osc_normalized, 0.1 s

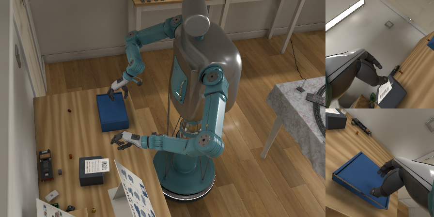R 431 -91 139, -3 1 -100, 100 -8 -3, 51, tips 15 14 125, 21 80 125, 4 80 125. L 515 238 147, 67 -19 -71, -64 33 -69, 17, tips 15 -24 125, 15 -69 125, 6 -44 74. Base. Camera 689 1256 1453, -25 -66 -71, -95 29 7

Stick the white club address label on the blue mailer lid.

[0.000, 0.000, 0.000, 0.000, 0.000, 0.000, -0.05, 0.000, 0.000, 0.000, 0.000, 0.000, 0.000, 0.000, 0.000, 0.000, 0.008, 0.091, -0.099, -0.049, -0.028, 0.082, 0.65, 0.000, 0.000, 0.000, 0.000, 0.000, 0.000, 0.000, 0.000, 0.000, 0.000, 0.000, 0.000]
